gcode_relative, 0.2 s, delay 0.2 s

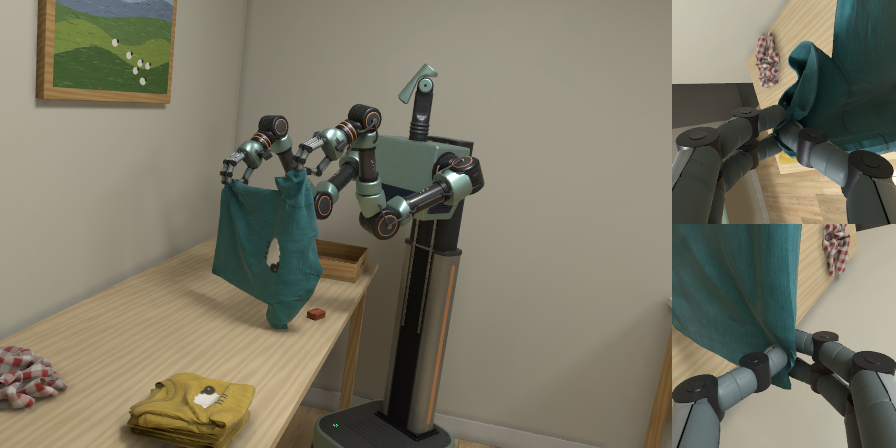R 692 -127 371, 68 15 -71, 71 9 70, 0, tips 0 -6 142, 12 9 145, -12 8 145. L 657 158 457, 78 -9 -62, -63 -5 -78, 0, tips 0 5 143, 12 -7 145, -12 -7 145. Base. Camera 1650 1450 646, -65 -74 -19, -76 64 12

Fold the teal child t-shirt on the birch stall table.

T1 G91 G1 X16.4 Y2.0 Z-13.4 A0.0 B-0.1 C-0.3 S0.0
T2 G91 G1 X16.6 Y1.8 Z-13.1 A-0.9 B2.1 C-0.4 S0.0
